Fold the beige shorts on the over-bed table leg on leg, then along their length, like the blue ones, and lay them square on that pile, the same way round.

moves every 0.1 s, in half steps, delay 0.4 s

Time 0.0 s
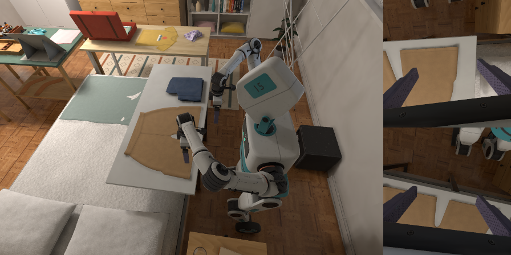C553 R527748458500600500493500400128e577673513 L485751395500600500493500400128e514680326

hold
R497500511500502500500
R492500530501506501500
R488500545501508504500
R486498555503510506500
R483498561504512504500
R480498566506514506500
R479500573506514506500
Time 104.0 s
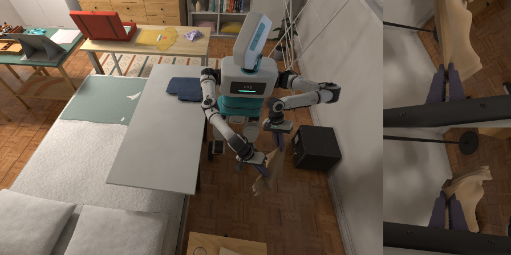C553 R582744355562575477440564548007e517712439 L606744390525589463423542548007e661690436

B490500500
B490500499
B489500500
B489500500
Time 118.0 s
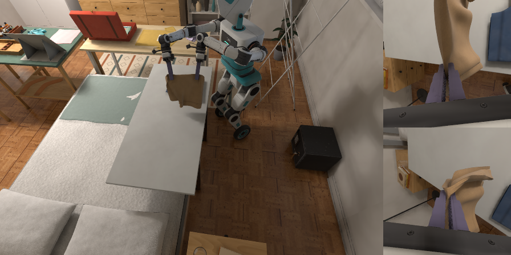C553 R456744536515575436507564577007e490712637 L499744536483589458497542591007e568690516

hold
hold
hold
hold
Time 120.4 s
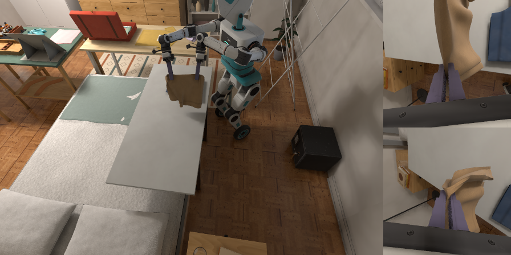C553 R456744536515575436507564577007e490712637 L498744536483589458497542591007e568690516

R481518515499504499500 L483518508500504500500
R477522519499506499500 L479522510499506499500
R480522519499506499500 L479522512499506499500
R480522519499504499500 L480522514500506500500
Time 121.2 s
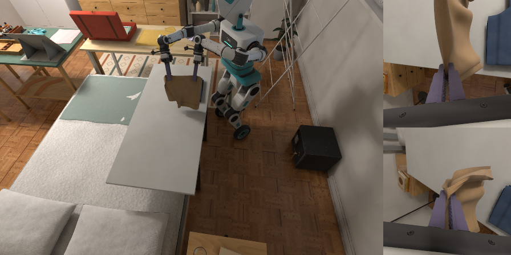C553 R451750540513575435510564576007e486716643 L494750538482589459500542591007e564692518

R488524520 L490526515500504500500
R493524521497502500500 L494526517
R497524520497502500500 L498524518
R500526520497502500500 L500526520
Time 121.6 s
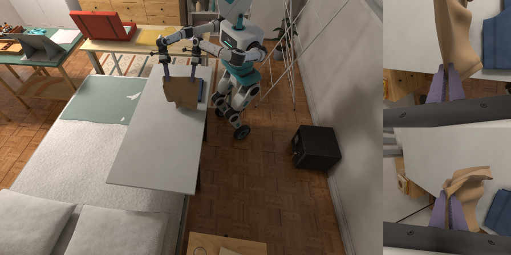C553 R447755545512574434513565575007e483720647 L489755541481589459505543590007e560694520

R501528518 L501528518499500499500
R501530518497500500500 L503528517497500500500
R500528520496500499500 L502528520497500500500
R501522521 L504524521497500500500
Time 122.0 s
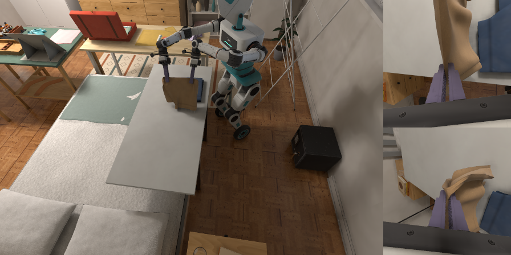C553 R446761549511573432515566574007e481725655 L488761545480589459506543590007e557697522

R502518523497502500500 L502518523496500501500
R502514526 L504512524496500501500
R502508528497500500500 L502508528497500500500
R504504530 L504506530496500499500
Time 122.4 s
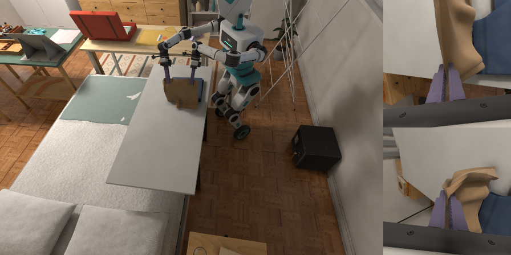C553 R446767553511571431515568572007e479730662 L489767549481588457506545589007e554699524

R504506533 L504504533
R502504534 L504504533497500500500
R502504534499500499500 L504504533496500501500
R504504533 L505504534
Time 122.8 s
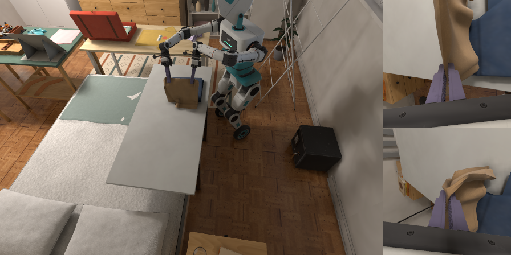C553 R447770559511570429515569571007e478733669 L489770555480587455505547588007e551700528

R504504533 L504504533497500500500
R502504531 L504504530
R502504528 L504506530497500500500
R502504528 L504506530
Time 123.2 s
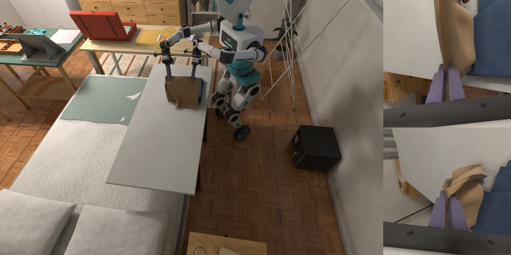C553 R447771567511569429515570570007e478735678 L490771562480585452505550587007e547700533

R502504528 L502504528499500499500
R501504527 L504504527499500499500
R502504526 L504504527497500500500
R504506524 L502504526
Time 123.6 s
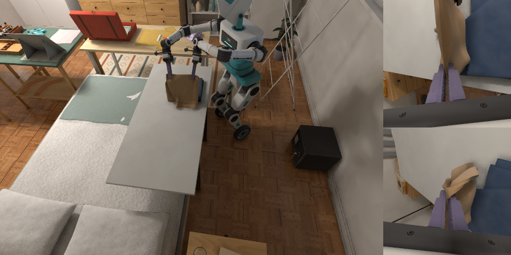C553 R448772573511569429515570570007e478736685 L491772569480584450505551586007e543701539

R502504526 L504504524
R502504523 L502504523
R502504520 L502504520
R501502513 L503502511497500500500
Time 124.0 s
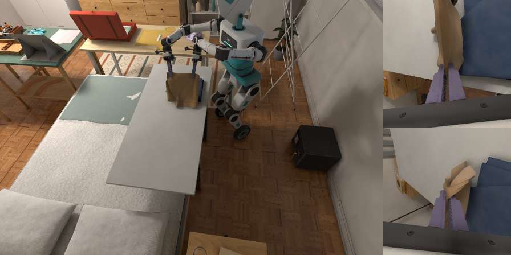C553 R449773579511569429515570570007e479737691 L491773575480584449504553585007e541701544

L501500504
hold
hold
hold
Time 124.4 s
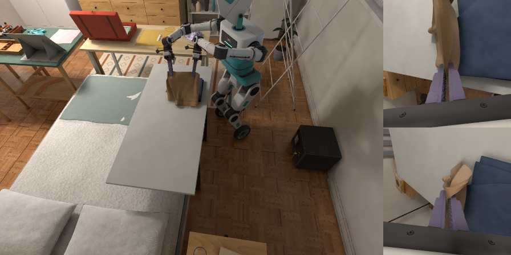C553 R449774584511569429515570570007e480738695 L492774580480584449504553585007e539702548

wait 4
R500500497 L501498499
B500500498
R501500496499500501500 L503500497 B500500495
R501500496499498501500 L503500497500498500500 B500500493
R503500492500498500500 L503500494 B500500491
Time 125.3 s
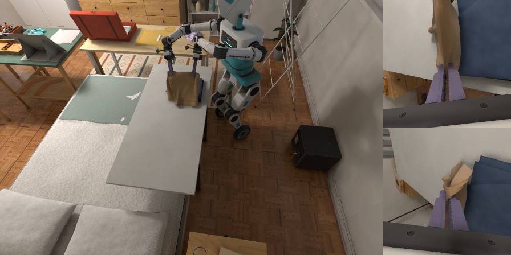C553 R449774584511569429515569570007e480738696 L492774580480583448504554584007e539702549

R503498486500498500500 L504500490500498500500 B500500488
R505498482500498500500 L507498487500496500500 B500500486
R506500480500496500500 L509498486 B500500485
R507500476500496500500 L510500482500496500500 B500500483
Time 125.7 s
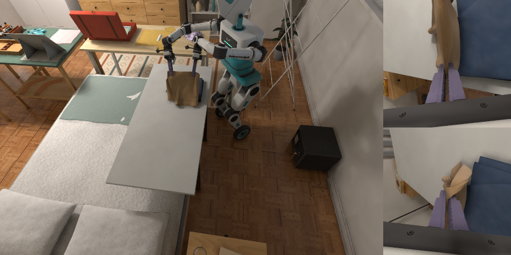C553 R449774585510569429515570570007e481738697 L491774580480583448505553584007e538702550

R510498470500494500500 L510500479500494500500 B500500481
R510498468500494500500 L512498478499492499500 B500500480
R511500465500494500500 L513498473499492499500 B500500480
R511500462500494500500 L515500472500492500500 B500500479
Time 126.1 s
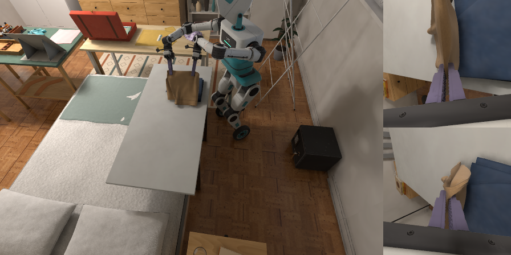C553 R448774587509569429516570570007e482738697 L491774582479583449506553584007e535702549

R513498459500492500500 L515500472500492500500 B500500477
R513498459500492500500 L515500472499492499500 B500500477
R512500458499492501500 L515498469499492499500 B500500477
R512500455499492501500 L516498468500492500500 B500500477
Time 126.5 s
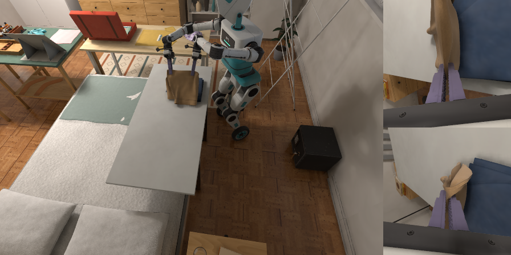C553 R448774588509570429517570570007e485738697 L490774583478583449507553584007e532702549

R515498455500492500500 L516500468500490500500 B500500477
R513498456500492500500 L516500468500490500500e510492476 B500500478
R512498455500492500500 L516500471499492499500 B500500479
R513500456500492500500 L516498471499492499500 B500500480
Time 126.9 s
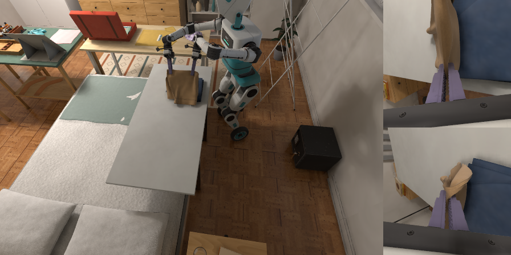C553 R448775589508569429517570570007e488738696 L490774584478583449508554584007e527701548

R513500459500494500500 L516500471500492500500 B500500481
R512498461500494500500 L515500472500492500500 B500500482
R511498462500494500500 L513500473499492499500 B500500484
R509500466499494501500 L512498475499492499500 B500500486
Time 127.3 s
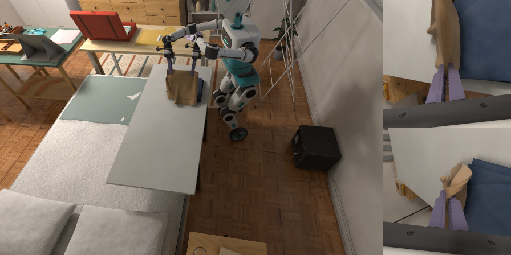C553 R447774589508570429517570570007e491737693 L490774584478583449508553584007e524700548

R509500469499494501500 L512498478500494500500 B500500488
R509500472499496499500 L510500482500496500500 B500500490
R507500476500496500500 L509500483500496500500 B500500492
R506500480500496500500 L507498485500496500500 B500500494
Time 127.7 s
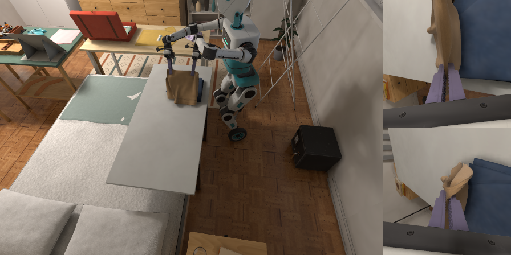C553 R448774588509570429517569570007e494736690 L490774583478583449507554584007e521700546

R505500485 L506498489499496499500 B500500496
R504500487500498500500 L506500492
R502500490500498500500 L504500493500498500500
R503498492 L503498494500498500500
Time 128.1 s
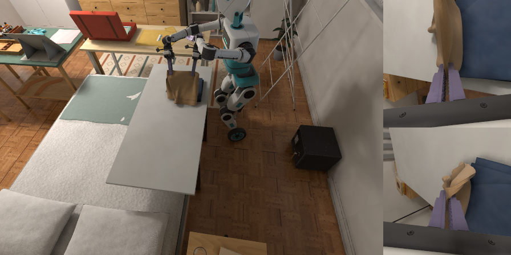C553 R448774587509569428516570570007e496736687 L491775582479583449506553584007e519700545

R503498494500500500500 L503498497
hold
hold
hold
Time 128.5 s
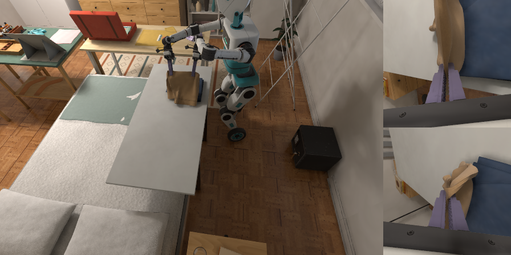C553 R449775585510569429515570570007e496735684 L491774580480583448505553584007e519700544

hold
R501502507 L503502509
R504504516 L503506517e495490521
R504508521 L504506521497500500500e495484530
R502508523497500500500 L504506521e495486532
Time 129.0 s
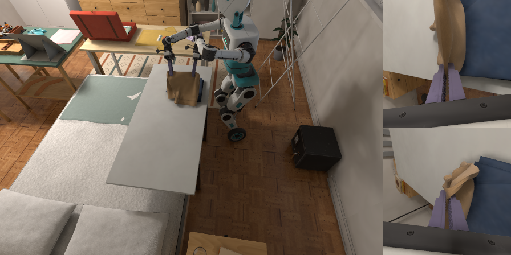C553 R449774584510569429515570570007e496735684 L492774580480583448505554584007e519700543

R504510521497498500500 L505510523499498501500e495488532
R502510523 L504510524499498501500e495488532
R504512524499500501500 L504510524e497488537
R502514526497500500500 L504512524497500500500e495494535
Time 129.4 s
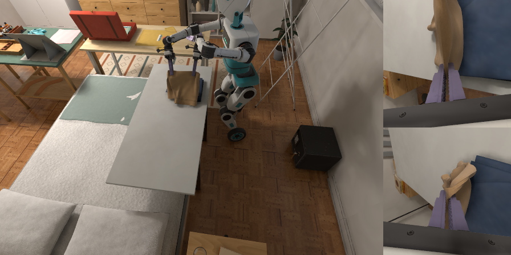C553 R450776588510569429515570570007e496736687 L492776583480583447505555584007e519698547

R502514526497500500500 L504514527
R504514524497500500500 L504516527497500500500
R504516524497500500500 L505518526
R504518524497500500500 L505518526497500500500
